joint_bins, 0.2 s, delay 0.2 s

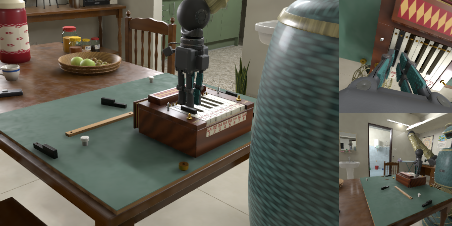R joints 147 30 39 134 121 52 71, 503 -107 149, 0 0 -100, 1 -100 0, 16. Torso joints 506. Base. Camera -169 682 508, 64 -68 -36, -72 -70 3

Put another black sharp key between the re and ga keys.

139 154 113 134 117 140 101 73 128 128 128 128
